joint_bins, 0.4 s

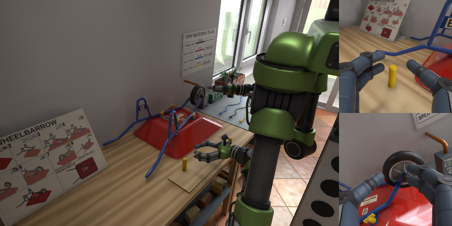R joints 22 -16 139 -107 62 -120, 530 -249 251, 98 -2 -21, -9 -94 -33, 36, tips 0 -27 145, 12 26 147, -12 26 147. L joints -71 -36 130 96 68 -2, 350 151 126, 81 58 -10, 59 -81 0, 34, tips 0 27 145, 12 -25 147, -12 -25 147. Torso joints 527. Base. Camera -49 811 730, 57 -67 -48, -76 -66 1

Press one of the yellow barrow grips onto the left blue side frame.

128 128 128 128 128 128 73 128 128 128 128 128 128 128 128 128 127 128 128 128 129 128 69 128 128 128 128 128 128 128 128 128 99 128 128 128
